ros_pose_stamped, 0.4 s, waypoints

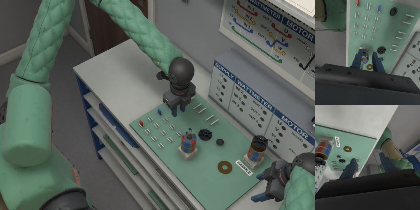R 618 -423 211, -27 37 -89, -81 -59 0, 68. L 580 -35 202, 1 0 -100, 100 8 0, 28. Camera 94 -678 1246, 33 53 -78, 85 -53 0
right_pose: {position: {x: 0.6178, y: -0.4232, z: 0.2111}, orientation: {x: -0.866, y: 0.442, z: 0.209, w: 0.106}}
right_gripper: {position: 0.0682}
left_pose: {position: {x: 0.5804, y: -0.0348, z: 0.2024}, orientation: {x: 0.679, y: 0.734, z: 0.001, w: 0.002}}
left_gripper: {position: 0.0283}

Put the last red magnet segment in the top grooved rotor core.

right_pose: {position: {x: 0.6182, y: -0.4233, z: 0.2109}, orientation: {x: -0.866, y: 0.442, z: 0.209, w: 0.105}}
left_pose: {position: {x: 0.5364, y: 0.0375, z: 0.1518}, orientation: {x: 0.918, y: 0.397, z: 0.000, w: 0.001}}
